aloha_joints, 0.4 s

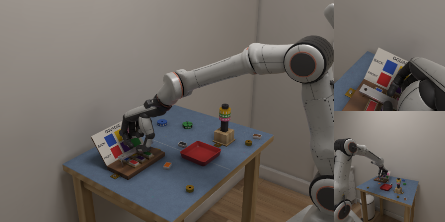R joints -17 12 103 7 31 -8, 654 251 55, -5 23 -97, 98 19 -1, 5, tips 24 46 155, 26 81 157, 9 64 89, -14 61 80, -31 59 72. Torso joints 340. Camera -341 874 739, 72 -56 -42, -62 -78 -3
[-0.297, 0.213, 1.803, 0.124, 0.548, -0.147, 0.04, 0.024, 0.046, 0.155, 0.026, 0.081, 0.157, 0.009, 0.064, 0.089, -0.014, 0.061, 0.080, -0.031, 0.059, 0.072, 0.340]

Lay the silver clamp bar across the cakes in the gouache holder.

[-0.295, 0.220, 1.804, 0.164, 0.540, -0.182, 0.00, 0.025, 0.057, 0.151, 0.028, 0.071, 0.152, 0.009, 0.064, 0.089, -0.014, 0.061, 0.079, -0.030, 0.059, 0.072, 0.340]
